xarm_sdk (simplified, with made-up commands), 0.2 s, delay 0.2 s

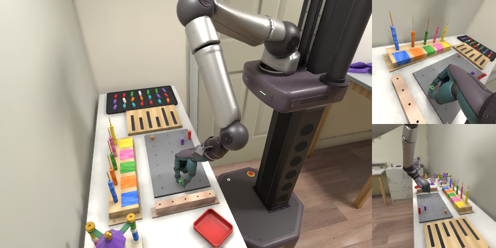R 488 216 30, 30 17 -94, 49 -87 0, 1, tips 15 34 125, 16 57 126, 7 44 69, -10 40 61, -21 40 55. Base. Camera 614 699 611, -23 -78 -59, -96 29 -1
arm.set_servo_cartesian([487.7, 215.6, 29.6, -179.8, -20.2, 29.5])
arm.set_gripper_position(11)
arm.move_thumb(14.8, 34.1, 124.7)
arm.move_index(15.8, 57.0, 126.4)
arm.move_middle(6.6, 43.6, 68.7)
arm.move_ring(-9.7, 40.0, 61.0)
arm.move_little(-21.2, 39.6, 55.3)
base.move(0.0, 0.0, 0.0)

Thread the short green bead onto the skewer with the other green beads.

arm.set_servo_cartesian([521.1, 194.0, 95.4, -179.9, -20.2, 28.0])
arm.set_gripper_position(0)
arm.move_thumb(15.7, 41.8, 122.7)
arm.move_index(17.0, 49.0, 123.9)
arm.move_middle(6.5, 43.5, 67.3)
arm.move_ring(-9.7, 41.0, 60.4)
arm.move_little(-20.9, 40.6, 54.6)
base.move(-0.1, 0.0, 0.0)
